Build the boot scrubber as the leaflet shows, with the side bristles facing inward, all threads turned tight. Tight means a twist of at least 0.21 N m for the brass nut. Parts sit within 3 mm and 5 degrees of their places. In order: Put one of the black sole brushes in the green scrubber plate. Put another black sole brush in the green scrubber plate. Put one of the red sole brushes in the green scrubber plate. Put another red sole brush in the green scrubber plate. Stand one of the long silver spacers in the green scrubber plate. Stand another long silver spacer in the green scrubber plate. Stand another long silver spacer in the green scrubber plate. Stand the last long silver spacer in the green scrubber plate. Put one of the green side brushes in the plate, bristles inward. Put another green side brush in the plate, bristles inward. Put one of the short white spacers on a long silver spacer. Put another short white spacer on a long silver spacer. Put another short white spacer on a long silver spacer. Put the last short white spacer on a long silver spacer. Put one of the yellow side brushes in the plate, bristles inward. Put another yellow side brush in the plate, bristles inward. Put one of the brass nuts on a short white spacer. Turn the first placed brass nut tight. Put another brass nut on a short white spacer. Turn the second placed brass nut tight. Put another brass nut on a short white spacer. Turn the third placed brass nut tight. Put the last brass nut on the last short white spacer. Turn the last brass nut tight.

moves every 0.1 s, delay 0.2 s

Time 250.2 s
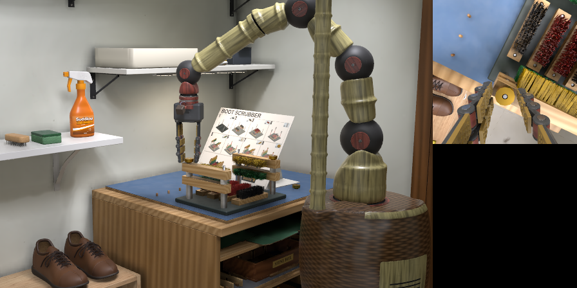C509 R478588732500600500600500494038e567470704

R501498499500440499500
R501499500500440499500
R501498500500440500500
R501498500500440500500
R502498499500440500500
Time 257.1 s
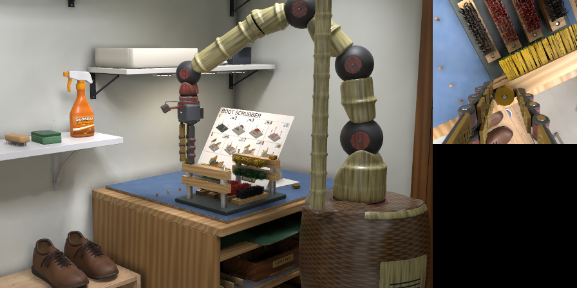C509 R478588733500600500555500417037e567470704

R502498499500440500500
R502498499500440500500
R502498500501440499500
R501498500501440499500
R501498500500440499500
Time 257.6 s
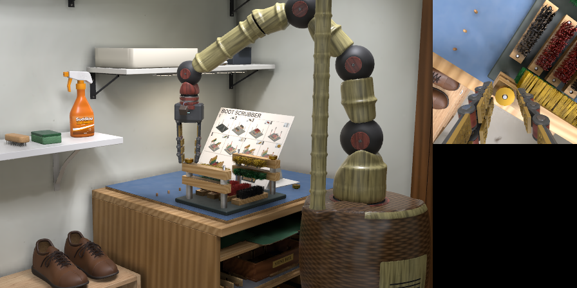C509 R478588732499600500600501505037e567470704

R501498500500441500500
R501498500500441500500
R502498499500440500500
R502498499500440499500
R501499499500440499500
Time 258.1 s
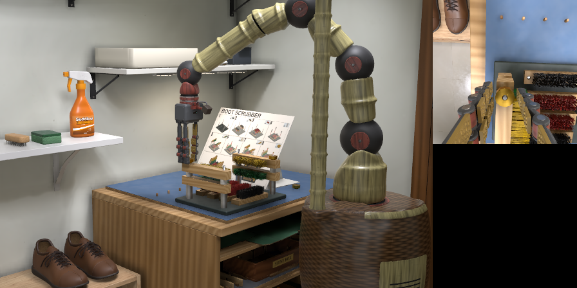C509 R478588733499600500546500589037e567470704

R501499500500440500500
R501499500500440500500
R502498499500440500500
R501498499500440500500
R501498499500440500500
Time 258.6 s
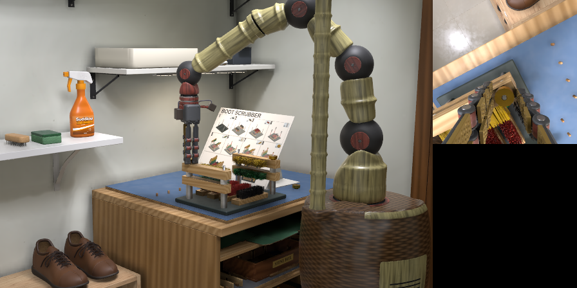C509 R478588733500600500446500584037e567470704

R501498500501440500500
R501498499501440500500
R502498499500441500500
R502498499500441499500
R502498500500440499500
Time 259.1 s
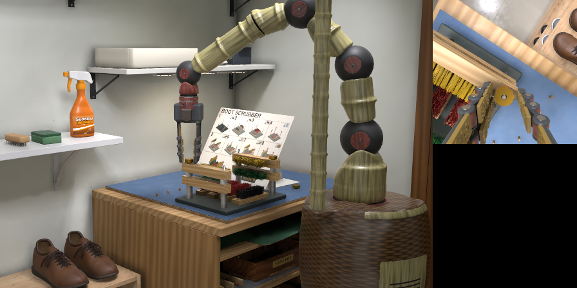C509 R477588733500600500400500496037e567470704

R501498499500442500482
R501498499500455500500
R502498499500471500500
R502498500500485500500
hold
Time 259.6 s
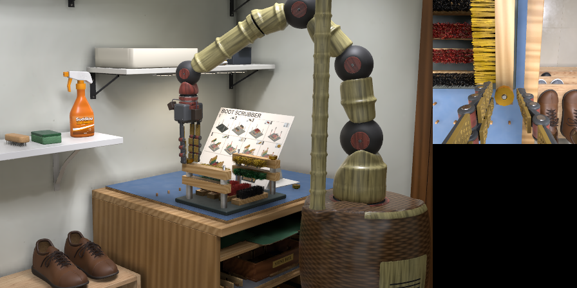C509 R478588732500600500442500419034e567470704

hold
hold
hold
hold
R501499500500515500500
R501499500500530500500
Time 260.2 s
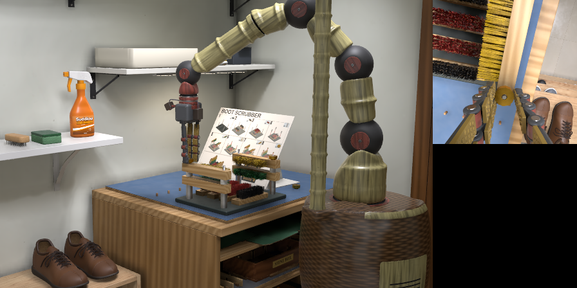C509 R478588732500600500449500414028e567470704

R501499500500546501500
R501499500501555501500
R502499500500560501500
R502499500500561501500
R502499499500562500500
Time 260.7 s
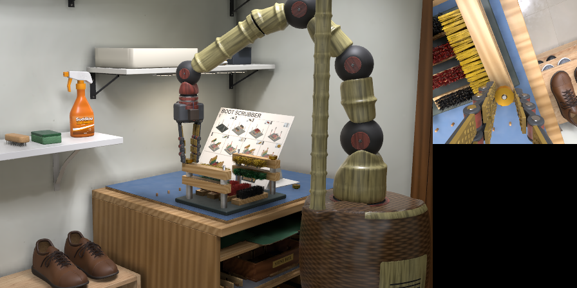C509 R478588733500600500401500485028e567470704

R502499499500562500500
R502499499500562501500
R502499499500561501500
R501499499500561501500
R501499499500562501500
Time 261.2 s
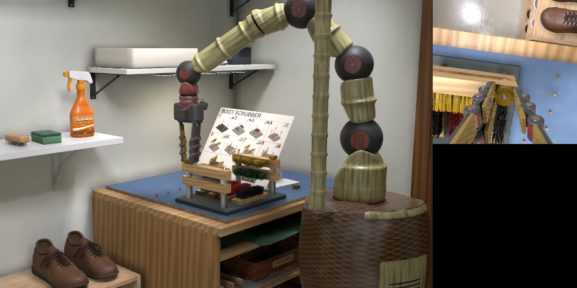C509 R478588733500600500431500573027e567470704

R501499499500562501500
R501499499500562501500
R501499499500561501500
R501499499500561501500
R501499499500562501500
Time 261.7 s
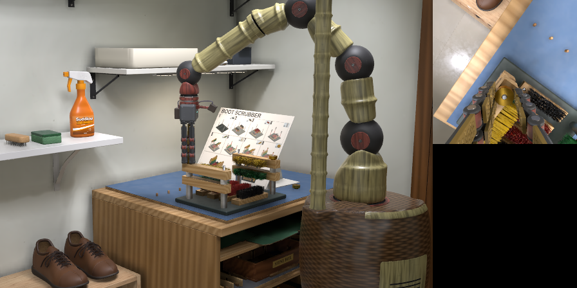C509 R478588733500600500531500595027e567470704

R501499499500561501500
R501499499500554501500
R501499499500546501500
R501499499500538501500
R501499499501531501500
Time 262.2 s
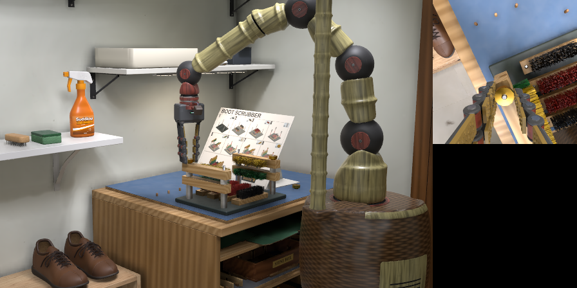C509 R478588733500600500596500529027e567470704

R501499499501527501500
R501499499500526501500
R501499500500526501500
R501499500500526501500
R501499500500526501500
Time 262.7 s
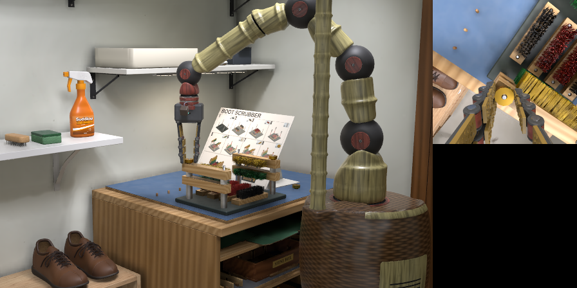C509 R478588732500600500598500479027e567470704

R501499500500527501500
R501499500500527501500
R501499500500526501500
R501499500500526501500
R501498500500526500500
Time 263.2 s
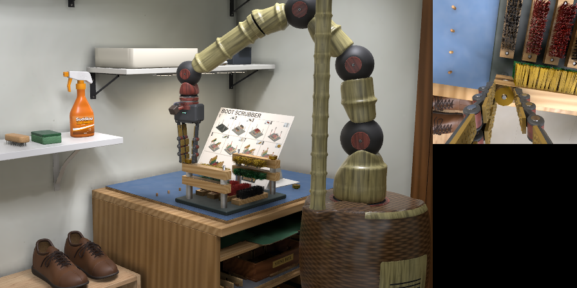C509 R478588732500600500576500435028e567470704

R501498500501520500500
R502498500501514500500
R503498500500510501500
R503498500500509500500
R503498500500509500500
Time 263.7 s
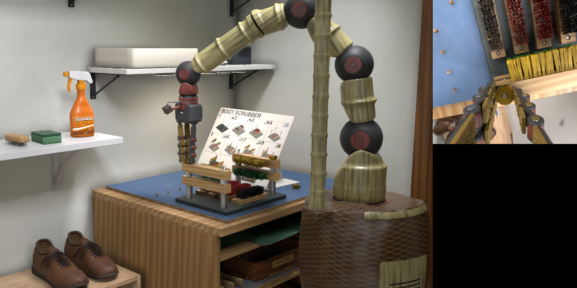C509 R477588732500600500555500417027e567470704

R502498499500498500500
hold
hold
hold
hold
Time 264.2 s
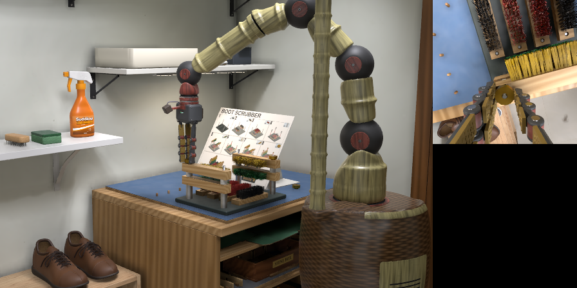C509 R477588732499600500554500416027e567470704

R502498499500507500500
R502498499500515500500
R502498500500520500500
R502498500500520500510
R502498499500516500500
R501498499500510500500
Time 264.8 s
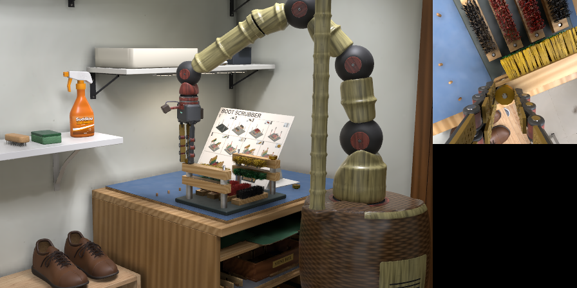C509 R477588733499600500535500406028e567470704

hold
hold
hold
hold
hold
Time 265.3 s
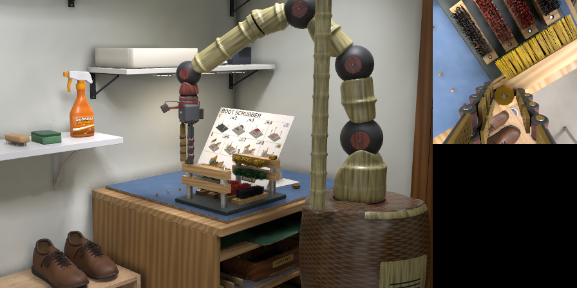C509 R477588732500600500526500404037e567470704

hold
R502498499
hold
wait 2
R504488501500499501500
R509478504500496501500
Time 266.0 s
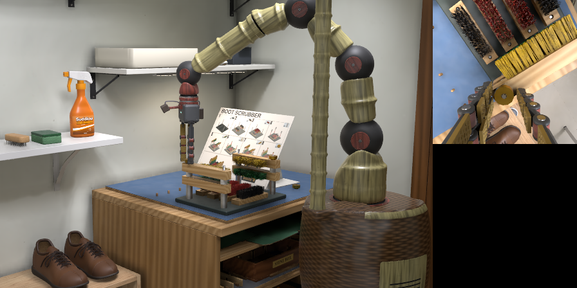C509 R477588732500600500526500404038e567470704

R522476511501489502500
R536485518501481502500
R545493523501476502500
R547496525501475502510
R548499524502475501500
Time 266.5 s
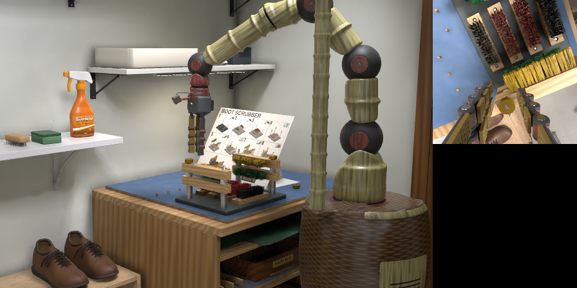C509 R492581740495600501551503414037e580465703

R548500523503475501500
R548499523503474501500
R548499524503474501500
R548500524503474501500
R548501524503474501500
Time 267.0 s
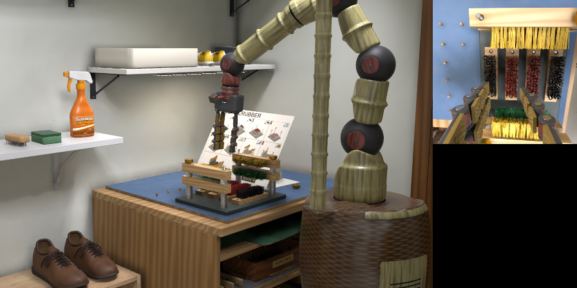C509 R513581751491600502581508441047e596461700

R548500524503474500500
R548501523503475500500
R547503523504475500500
R547505523504474501500
R547509523505474500500
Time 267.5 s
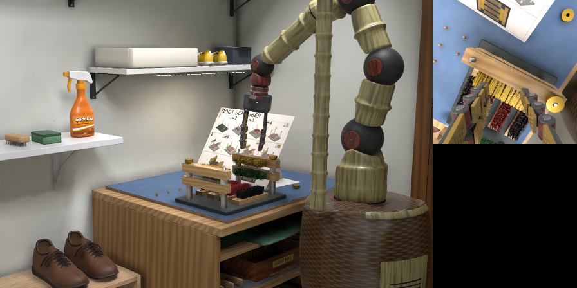C509 R537582763488599502598513482047e607460696

R546514522505474499500
R544520519505474498500
R541524518505474498500
R540529516506474497500
R539531516506474497500
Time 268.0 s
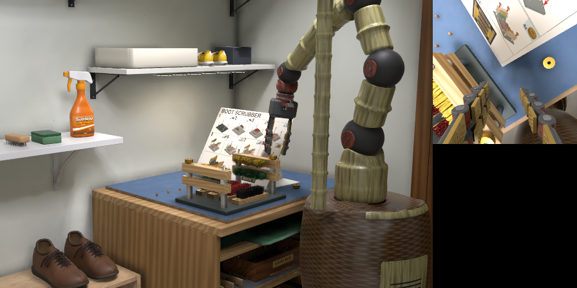C509 R559591774486599504595513528047e609462697

R536530516505475496500
R531527517504477496500
R523523518503480494500
R515519516502483493500
R508513512501488494500
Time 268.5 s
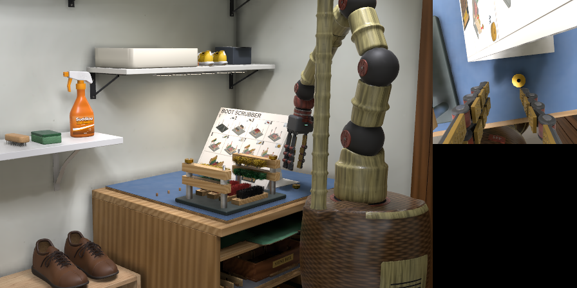C509 R575606782489599505576505565047e607465707

R504509508500492496500
R502505503
hold
hold
hold
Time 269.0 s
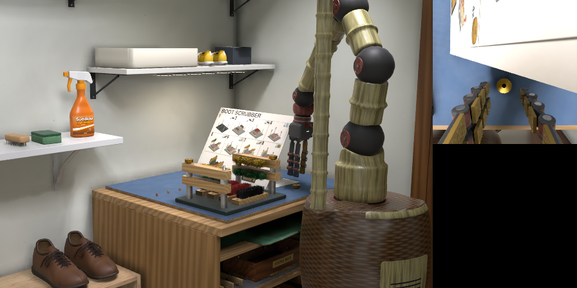C509 R577610786494600504567501574047e604467714

hold
hold
R500499500
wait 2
R501499499
hold
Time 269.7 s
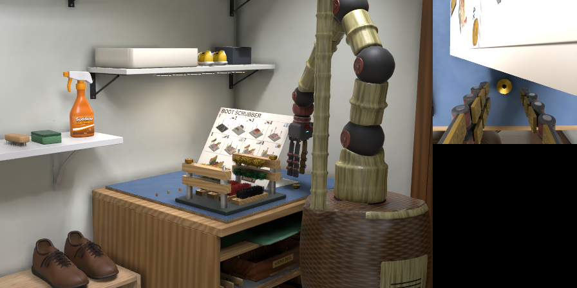C509 R577611786495600505568500574048e604467714

hold
R500508499
R500518499
R500524500
R499521501
R500516499
R501509499501500500472
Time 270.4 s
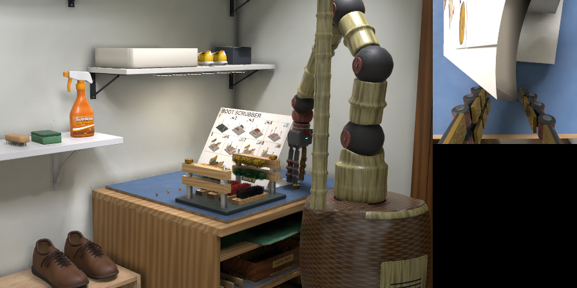C509 R576619787495600504568500574047e602470720

R501504499
R501502499
hold
hold
hold
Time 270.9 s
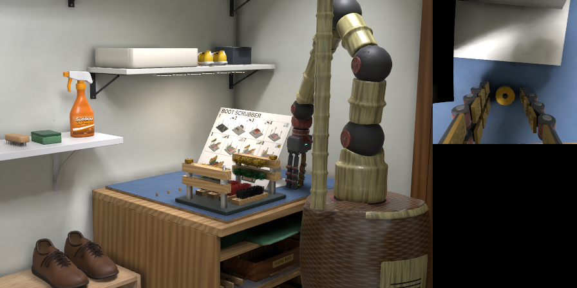C509 R576622787495600505568500574041e601471722

hold
hold
hold
hold
R501486499
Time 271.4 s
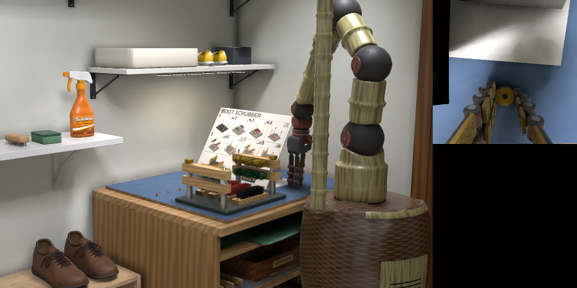C509 R576622787495600505568500574027e601471722

R500474496500498501490
R499464486503491504500
R496462474505483506500
R489460469505477504500
R482459471502475500500
R477459476501474497500
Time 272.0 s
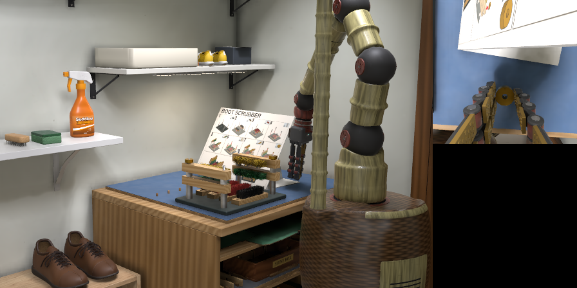C509 R575609780488599509556499583027e608465702

R475460478500473496500
R475460476500473497500
R475460473500473498500
R475463471501473498500
R473468469501473497500
